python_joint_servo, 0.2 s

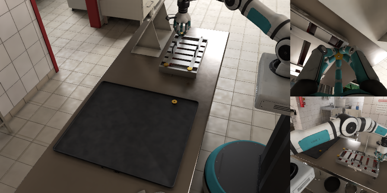R joints 37 68 44 0 68 74, 646 -440 60, 0 0 -100, -35 -94 0, 20, tips 0 -17 145, 17 -7 146, 12 13 145, -11 14 146, -17 -4 146. Torso joints 742. Base. Camera 296 1046 933, 28 -66 -69, -93 -36 -4
arm.servo_j([0.645, 1.180, 0.773, 0.000, 1.190, 1.287])
arm.gripper.move(0.020)
arm.move_thumb(0.000, -0.017, 0.145)
arm.move_index(0.017, -0.007, 0.146)
arm.move_middle(0.012, 0.013, 0.145)
arm.move_ring(-0.011, 0.014, 0.146)
arm.move_little(-0.017, -0.004, 0.146)
torso.move(0.742)
base.move(0.000, 0.000, 0.000)

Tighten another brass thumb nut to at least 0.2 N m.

arm.servo_j([0.645, 1.171, 0.786, 0.000, 1.183, 1.468])
arm.gripper.move(0.005)
arm.move_thumb(0.000, -0.003, 0.137)
arm.move_index(-0.005, 0.009, 0.130)
arm.move_middle(-0.005, -0.002, 0.131)
arm.move_ring(0.002, -0.007, 0.130)
arm.move_little(0.008, -0.004, 0.131)
